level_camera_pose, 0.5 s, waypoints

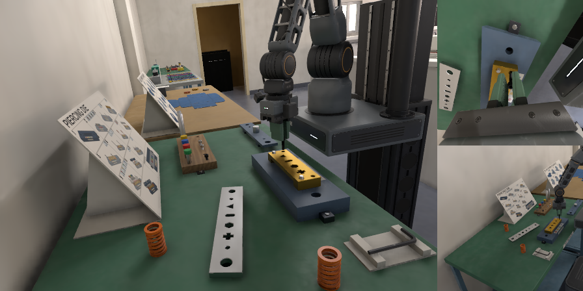R 145 262 749, 0 100 -1, 81 0 59, 12. Base. Camera 371, -4 34 94, 99 11 0
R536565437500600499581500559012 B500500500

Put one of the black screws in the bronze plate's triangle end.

R536567437500600499581500559000
